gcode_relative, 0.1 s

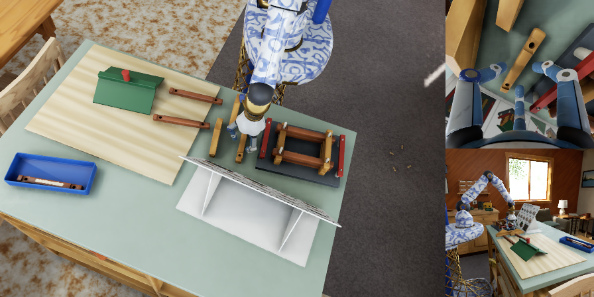R 482 -126 39, 0 -4 -100, 19 98 -4, 50, tips 0 -33 147, 29 16 147, -28 16 147. Base. Camera 1100 -248 1022, -51 4 -86, -4 100 7

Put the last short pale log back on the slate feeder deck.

G91 G1 X0.0 Y0.0 Z0.0 A0.0 B0.0 C0.0 S50.4
